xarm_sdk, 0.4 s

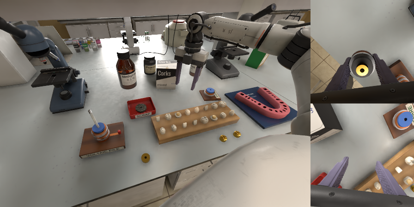R 490 -439 112, 0 0 -100, -92 -39 0, 72. L 508 251 202, 0 0 -100, 67 -74 0, 56. Base. Head -32 43. Camera 141 -44 451, 62 -39 -68, -53 -85 0
right.set_servo_cartesian([489.6, -438.7, 111.7, -179.8, 0.1, -67.0])
right.set_gripper_position(479)
left.set_servo_cartesian([508.2, 251.3, 202.4, -180.0, 0.0, 42.0])
left.set_gripper_position(370)
base.move(0.0, 0.0, 0.0)
head.move(-32.1, 42.9)

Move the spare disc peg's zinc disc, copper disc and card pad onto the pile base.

right.set_servo_cartesian([462.9, -532.5, 111.5, -180.0, 0.0, -77.9])
left.set_servo_cartesian([507.8, 251.1, 204.1, -180.1, -0.1, 42.0])
left.set_gripper_position(303)
base.move(-0.2, 0.0, 0.0)
